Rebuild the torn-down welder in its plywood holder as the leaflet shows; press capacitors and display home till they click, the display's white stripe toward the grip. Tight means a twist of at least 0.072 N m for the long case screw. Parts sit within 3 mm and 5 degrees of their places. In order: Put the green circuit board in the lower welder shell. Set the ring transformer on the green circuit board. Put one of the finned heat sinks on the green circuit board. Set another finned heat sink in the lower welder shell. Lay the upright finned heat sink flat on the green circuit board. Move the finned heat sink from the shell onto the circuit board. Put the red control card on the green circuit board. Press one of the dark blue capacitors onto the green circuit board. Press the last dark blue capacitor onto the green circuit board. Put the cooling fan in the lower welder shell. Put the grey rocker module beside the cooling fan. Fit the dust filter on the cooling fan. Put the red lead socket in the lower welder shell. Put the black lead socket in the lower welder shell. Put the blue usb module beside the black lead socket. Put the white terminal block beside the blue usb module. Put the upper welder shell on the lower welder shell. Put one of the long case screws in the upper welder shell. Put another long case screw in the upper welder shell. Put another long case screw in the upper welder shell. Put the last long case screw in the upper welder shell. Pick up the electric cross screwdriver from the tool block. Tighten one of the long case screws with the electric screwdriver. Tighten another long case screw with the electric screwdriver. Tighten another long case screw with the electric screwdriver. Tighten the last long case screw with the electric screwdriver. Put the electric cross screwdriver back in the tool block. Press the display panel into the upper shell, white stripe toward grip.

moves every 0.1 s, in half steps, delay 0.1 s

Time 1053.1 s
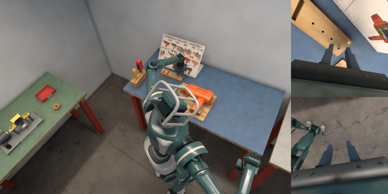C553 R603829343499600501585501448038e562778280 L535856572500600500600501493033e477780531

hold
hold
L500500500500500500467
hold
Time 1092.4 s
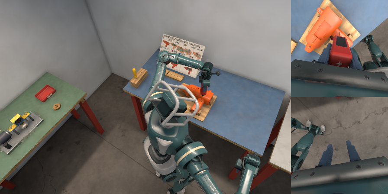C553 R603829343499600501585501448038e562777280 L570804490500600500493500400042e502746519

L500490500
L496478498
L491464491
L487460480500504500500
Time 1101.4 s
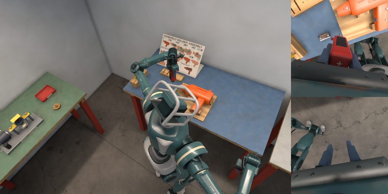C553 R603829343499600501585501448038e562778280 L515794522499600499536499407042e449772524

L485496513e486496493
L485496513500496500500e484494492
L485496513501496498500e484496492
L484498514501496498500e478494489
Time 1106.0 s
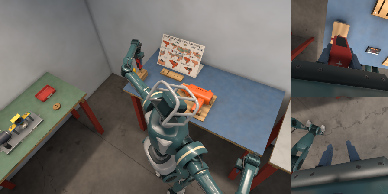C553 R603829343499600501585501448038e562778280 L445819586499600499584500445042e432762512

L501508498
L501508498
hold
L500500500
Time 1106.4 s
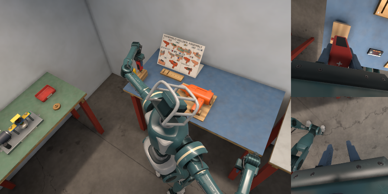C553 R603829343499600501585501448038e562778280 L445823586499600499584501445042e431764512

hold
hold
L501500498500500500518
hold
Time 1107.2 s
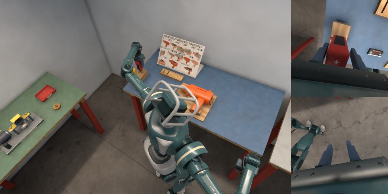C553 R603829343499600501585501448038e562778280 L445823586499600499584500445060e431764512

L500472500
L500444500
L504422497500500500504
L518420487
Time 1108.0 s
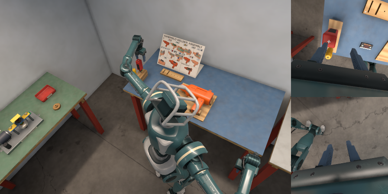C553 R603829343499600501585501448038e562778280 L453804580499600499584500445064e430757509

L561546439500508500500e477502480
L545548449499534497500
L533544461499560497500
L526542466498570499500
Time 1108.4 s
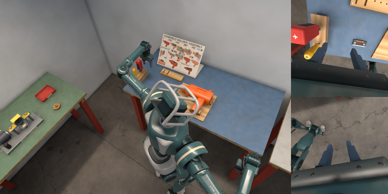C553 R603829343499600501585501448038e562777280 L466812568499600500577501436064e426756504

L525542468500572500500
L522540469500572500500
L523540467500574500500
L523540467500572500500
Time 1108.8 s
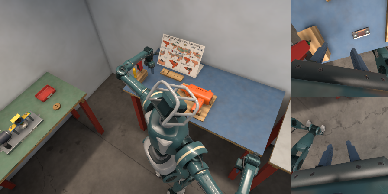C553 R603829343499600501585501448038e562777280 L471819562499600500540501409064e424758503

L523540467498572499500e494514499
L524542465498574499500e494516499
L525542468500570500500
L527544464500564500500
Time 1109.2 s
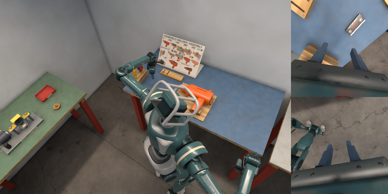C553 R603829343499600501585501448038e562777280 L476828554499600500487500401064e423760503

L528548461500554500500
L532562453500532500500
L536574449
L530578457
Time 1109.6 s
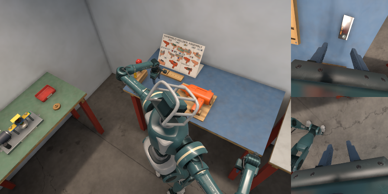C553 R603829343499600501585501448038e562778280 L481838547499600501446500416064e424761504

L521576470
L512560486
L504540496
L500518500
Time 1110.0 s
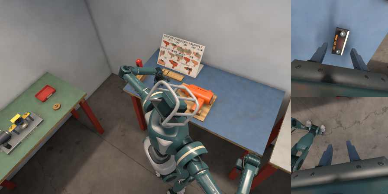C553 R603829343499600501585501448038e562778280 L487856538499600500444500417064e428764510

hold
hold
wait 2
L500508500
L501516498
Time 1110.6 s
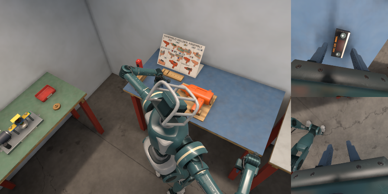C553 R603829343499600501585501448038e562778280 L487858538499600500444500417064e429765511

L501518498498500499500
L502514501
L500516500
L500516500
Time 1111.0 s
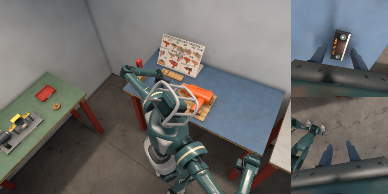C553 R603829343499600501585501448038e562778280 L488862538499600500444499417064e430766512

L500510500
L500504500
hold
L500500500500500500460
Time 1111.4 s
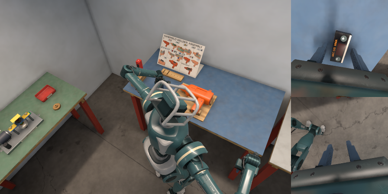C553 R603829343499600501585501448038e562778280 L488864538499600500444500417064e431766513

L500500500500500500460
L500500500500500500460
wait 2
L500500500500500500460
L500500500500500500460
L500500500500500500460
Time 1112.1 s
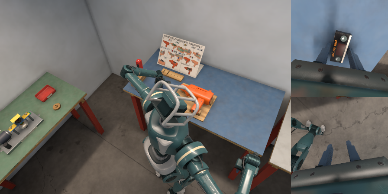C553 R603829343499600501585501448038e562778280 L488864538499600500444500417048e431766513

L500500500500500500490
L500500500500500500490
L500500500500500500490
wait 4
L500486500e492502494
L500470500
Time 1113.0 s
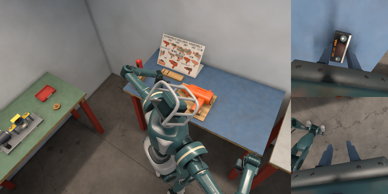C553 R603829343499600501585501448038e562778280 L488864538499600500444499417039e431766513

L500442500
L503420499
L519410494
L536414486
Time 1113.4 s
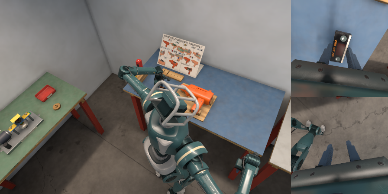C553 R603829343499600501585501448038e562778280 L488850538500600500445500417039e427764509

L562430479
L584450475500502500500e538536541
L596470469e557550555
L601480467
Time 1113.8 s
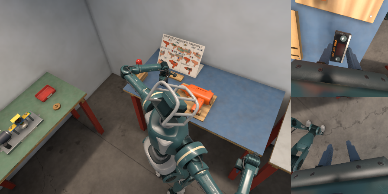C553 R603829343499600501585501448038e562778280 L500837534500600500444500417039e430766512

L603484468
L601484467
L603484468
L600484469
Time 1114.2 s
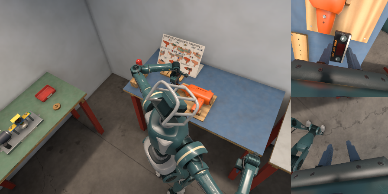C553 R603829343499600501585501448038e562778280 L525833526500600499444499417039e447779524

L601484467
L601484467
L603484468e615528508
L600484469e614514499
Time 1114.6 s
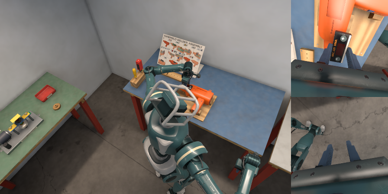C553 R603829343499600500585501448038e562778280 L547829519499600499444499417039e471790530

L598488468e604498493
L594498468501502498500e596494487
L571516477
L547534486
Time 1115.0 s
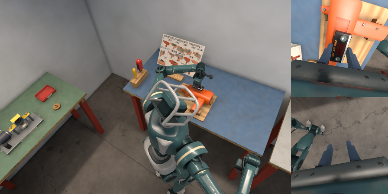C553 R603829343499600501585501448038e562777280 L565828513499600499444499417039e494791528

L521538495
L505532498
L500518500
hold
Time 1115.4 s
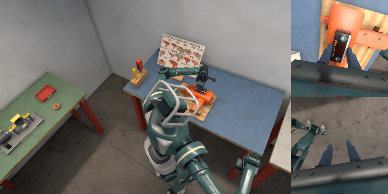C553 R603829343499600501585501448038e562777280 L572835511500600500443500418039e499794527

L500502500
hold
hold
hold
L499502497
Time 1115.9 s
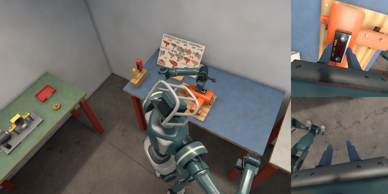C553 R603829343499600501585501448038e562777280 L572836511500600500443500418039e499794527

L500506496
L500510496
L501510498
L500510500
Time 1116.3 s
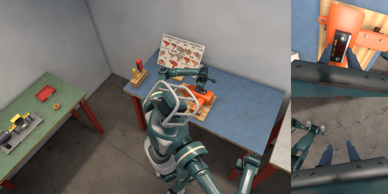C553 R603829343499600501585501448038e562777280 L571837510500600500443500418039e499795526

L500510500
L500510500
L500508500
hold
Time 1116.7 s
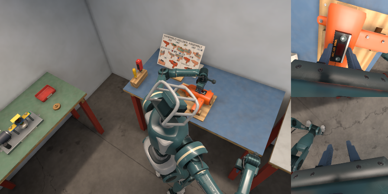C553 R603829343499600501585501448038e562777280 L572839510500600500443500418039e499796526

hold
L500510500
L500516500
L500520500
L500524500
hold
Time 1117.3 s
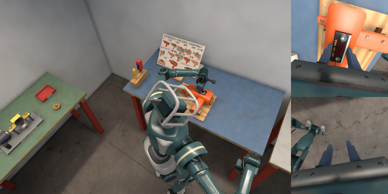C553 R603829343499600501585501448038e562777280 L572839510500600500443500418039e499796526

hold
hold
L500512500
L500504500499500502515
L500502500
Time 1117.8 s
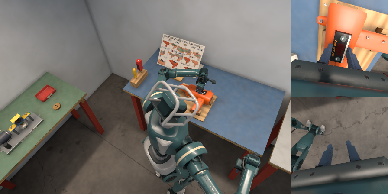C553 R603829343499600501585501448038e562777280 L572840510500600500443500418039e499796526

L500498500
hold
L500496500
L498488499
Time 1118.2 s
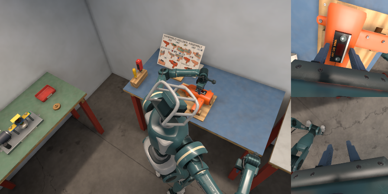C553 R603829343499600501585501448038e562778280 L571840510499600499443499418054e499796526

L491472496500500500540
L476452486500500500540
L458434477500500500540e474468512
L445426471500500500540e466452514
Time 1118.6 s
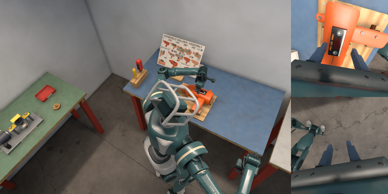C553 R603829343499600501585501448038e562777280 L568832508500600499443499418071e498794527

L440422468500500500534e462440514
L438422467e463440511
L438424467e464448505
L445438471e468452502
